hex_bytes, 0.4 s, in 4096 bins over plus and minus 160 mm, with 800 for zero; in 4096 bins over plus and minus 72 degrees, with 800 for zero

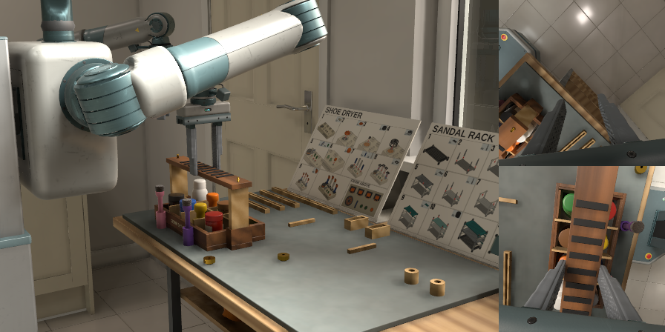R -116 369 1646, 0 100 0, -86 0 -51, 53. L -259 273 1969, -1 100 2, 7 -2 100, 54. Base. Camera 541, 0 22 98, 100 1 0

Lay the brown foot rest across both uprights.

800800800800800800A926527418268187F765B946800800800
